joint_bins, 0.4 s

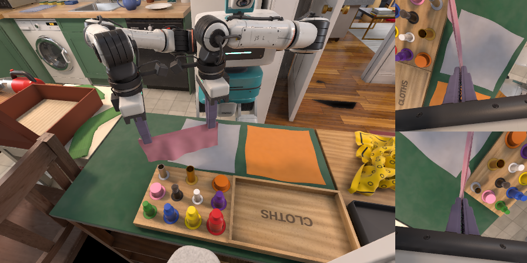R joints 118 49 -106 83 -72 98 -73, 504 -314 167, -1 0 -100, 96 28 0, 3. L joints 108 -14 -87 55 106 -99 -3, 448 -122 169, 0 0 -100, -96 -28 0, 3. Torso joints 206. Base. Camera 873 -146 553, -71 -3 -70, 0 100 -5

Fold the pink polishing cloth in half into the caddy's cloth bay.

129 124 131 141 129 123 157 3 126 150 130 154 124 129 120 4 128 128 128 128
